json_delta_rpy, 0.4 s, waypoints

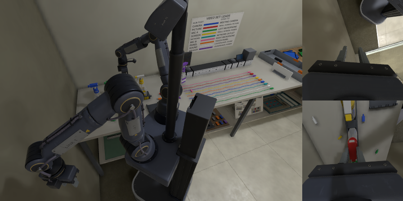R 495 -289 250, 1 1 -100, -71 71 0, 22. L 190 469 321, 0 0 -100, -91 -41 0, 36. Base. Camera -215 493 970, 38 -62 -69, -87 -49 -3

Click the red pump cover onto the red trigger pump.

{"right": {"position": {"x": 0.1, "y": 0.2, "z": -0.6}, "rotation": {"roll": 0.1, "pitch": 0.3, "yaw": 0.0}, "grip": 0.33}, "left": {"position": {"x": 0.2, "y": -0.2, "z": -0.2}, "rotation": {"roll": 0.0, "pitch": -0.1, "yaw": 0.0}}}
